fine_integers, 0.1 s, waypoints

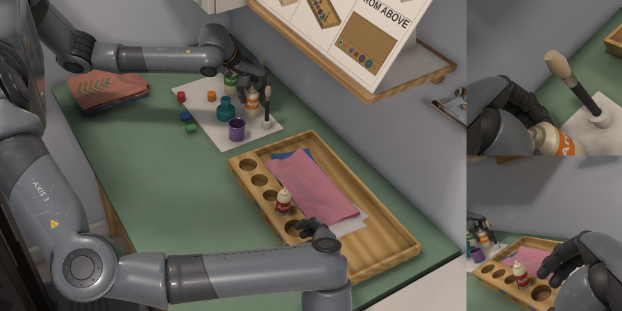R 527 -362 178, -32 70 -64, 87 48 8, 50, tips 16 14 124, 27 80 124, 6 80 125, -16 80 121. L 632 217 73, 0 1 -100, -100 -8 0, 33, tips 17 -20 124, 26 -70 125, 6 -69 125, -13 -40 61. Camera 261 -930 991, 19 70 -69, 96 -27 -1
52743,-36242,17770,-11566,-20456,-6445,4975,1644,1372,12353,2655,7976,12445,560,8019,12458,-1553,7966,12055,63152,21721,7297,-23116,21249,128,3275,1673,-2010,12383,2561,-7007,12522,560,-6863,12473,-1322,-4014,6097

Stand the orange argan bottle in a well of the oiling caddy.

52805,-36193,17734,-11572,-20521,-6475,4994,1649,1351,12353,2642,7985,12443,560,7993,12453,-1545,7983,12057,63125,21728,7312,-23055,21193,9,1863,1865,-3418,12080,2462,-6315,12300,560,-6298,12331,-1320,-4017,5871
